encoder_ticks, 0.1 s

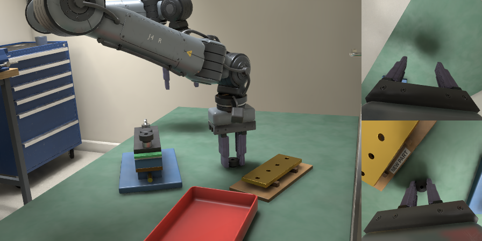R joints 15 -3 -25 55 -11 -70 -60, 451 -69 876, 0 0 -100, -100 -10 0, 27. L joints -7 -4 8 102 -43 -95 -55, 374 220 1002, 0 0 -100, 100 0 0, 72. Torso joints 712. Base. Camera 258 -910 1237, 9 95 -29, 99 -11 -6
2221,2011,1761,2675,1925,1253,1364,27,1966,1998,2135,3205,1554,965,1422,72,712,0,0,2048

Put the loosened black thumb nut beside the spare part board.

2219,2012,1760,2677,1926,1253,1364,42,1966,1998,2135,3205,1554,965,1422,72,712,0,0,2048
